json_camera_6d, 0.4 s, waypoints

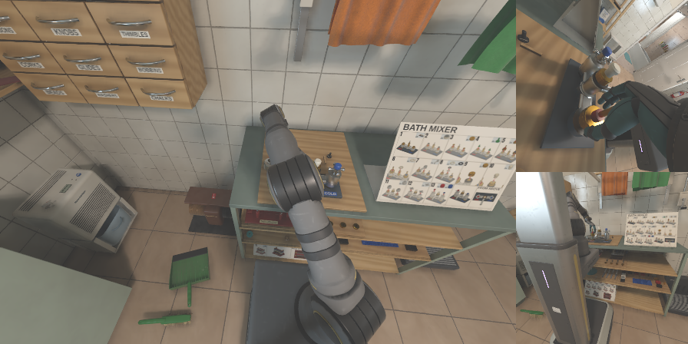R 138 -14 706, -1 63 78, 83 44 -35, 47, tips 13 9 105, 18 68 105, 3 68 105. Base. Camera 1405, 0 -63 -77
{"arm": {"position": [0.138, -0.014, 0.706], "rotation": [0.558, -0.641, 0.526, 0.830, 0.438, -0.346], "gripper": 0.047, "thumb": [0.013, 0.009, 0.105], "index": [0.018, 0.068, 0.105], "middle": [0.003, 0.068, 0.105]}, "base": [0.000, 0.000, 0.000]}

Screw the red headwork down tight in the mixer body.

{"arm": {"position": [0.137, -0.016, 0.706], "rotation": [-0.366, -0.724, 0.585, 0.930, -0.279, 0.237], "gripper": 0.047, "thumb": [0.013, 0.010, 0.105], "index": [0.018, 0.069, 0.105], "middle": [0.003, 0.069, 0.105]}, "base": [0.000, 0.000, 0.000]}
